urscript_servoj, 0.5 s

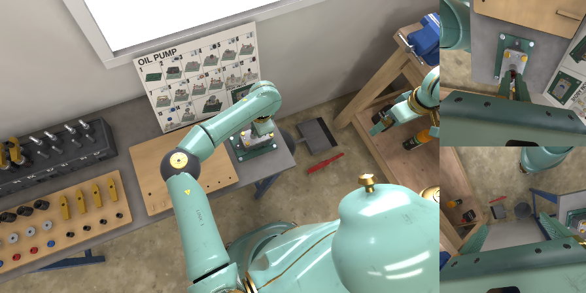R joints 59 93 -39 135 141 -120 84, 310 -381 236, 0 0 -100, 0 100 0, 110. L joints 94 4 -95 78 119 -102 15, 486 -37 125, 0 0 -100, 100 -1 0, 11. Torso joints 326. Base. Camera 189 211 953, 33 -13 -94, -38 -93 0
servoj([1.0260, 1.6265, -0.6826, 2.3491, 2.4635, -2.0981, 1.4660]) # right
rq_move(0) # right
servoj([1.6350, 0.0630, -1.6500, 1.3557, 2.0705, -1.7728, 0.2627]) # left
rq_move(229) # left
set_torso([0.326])
set_base([0.000, 0.000, 0.0000])

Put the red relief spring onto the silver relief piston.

servoj([1.6215, 0.0626, -1.6535, 1.3536, 2.0533, -1.7625, 0.2577]) # left
rq_move(237) # left
set_base([0.000, 0.000, 0.0003])
